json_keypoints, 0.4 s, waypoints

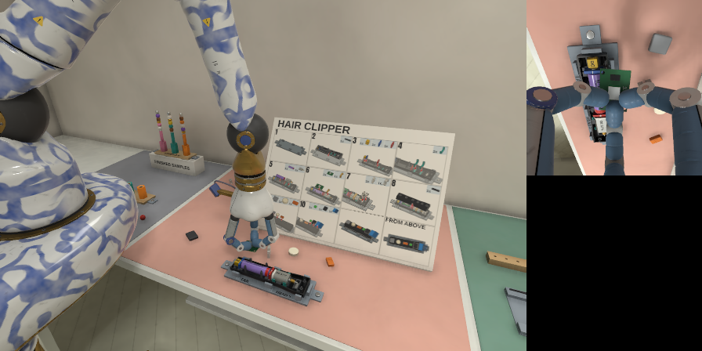R 285 -279 59, 1 0 -100, 84 -55 1, 5, tips 0 -15 133, 12 8 133, -3 2 131. Base. Camera -147 -519 467, 81 40 -44, 43 -90 -2
{"arm": {"points": [283.3, -278.7, 179.0, 274.1, -272.0, 58.8, 295.4, -286.0, 59.1], "thumb": [0.0, -14.8, 133.2], "index": [11.6, 7.6, 132.8], "middle": [-2.9, 2.1, 130.8]}, "base": [0.0, 0.0, 0.000]}

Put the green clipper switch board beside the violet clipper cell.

{"arm": {"points": [258.2, -304.1, 163.1, 250.3, -300.0, 43.0, 267.6, -310.0, 43.2], "thumb": [0.0, -10.7, 130.9], "index": [8.4, 1.8, 129.8], "middle": [-1.9, 1.0, 129.6]}, "base": [0.0, -0.1, 0.000]}
